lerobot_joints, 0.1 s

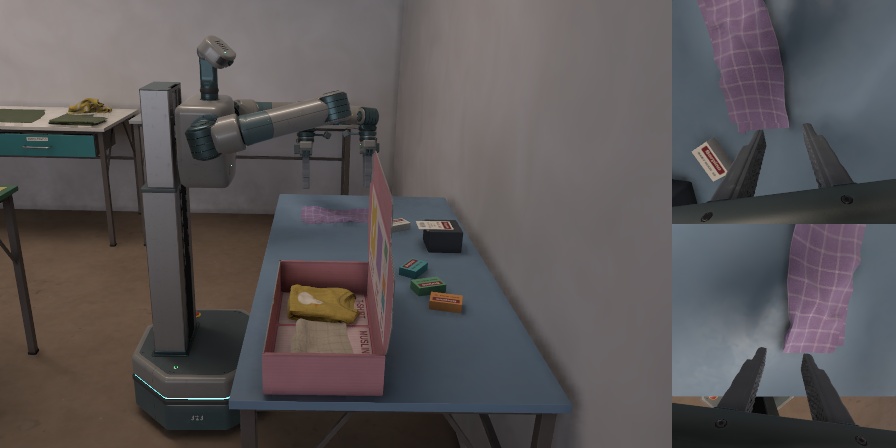R joints 105 -4 -101 111 -75 89 110, 397 67 99, 1 -27 -96, 2 -96 27, 47. L joints 88 31 -83 96 -85 82 -114, 632 76 106, 0 -27 -96, -3 96 -27, 49. Torso joints 620. Base. Camera 405 -2135 752, 5 94 -34, 100 -4 3
{"right_j1.pos": 105.1, "right_j2.pos": -4.2, "right_j3.pos": -101.1, "right_j4.pos": 111.1, "right_j5.pos": -74.8, "right_j6.pos": 88.5, "right_j7.pos": 110.4, "right_grip.pos": 36, "left_j1.pos": 87.7, "left_j2.pos": 31.2, "left_j3.pos": -83.0, "left_j4.pos": 96.0, "left_j5.pos": -85.1, "left_j6.pos": 81.5, "left_j7.pos": -113.9, "left_grip.pos": 39, "t1.pos": 619.6, "forward.pos": 0.0, "left.pos": 0.0, "turn_left.pos": 0.0}

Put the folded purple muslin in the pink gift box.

{"right_j1.pos": 105.3, "right_j2.pos": 0.4, "right_j3.pos": -99.5, "right_j4.pos": 115.5, "right_j5.pos": -76.2, "right_j6.pos": 86.0, "right_j7.pos": 110.8, "right_grip.pos": 36, "left_j1.pos": 90.1, "left_j2.pos": 27.4, "left_j3.pos": -84.5, "left_j4.pos": 94.3, "left_j5.pos": -85.5, "left_j6.pos": 85.1, "left_j7.pos": -111.7, "left_grip.pos": 40, "t1.pos": 619.6, "forward.pos": 0.0, "left.pos": -0.2, "turn_left.pos": 0.0}
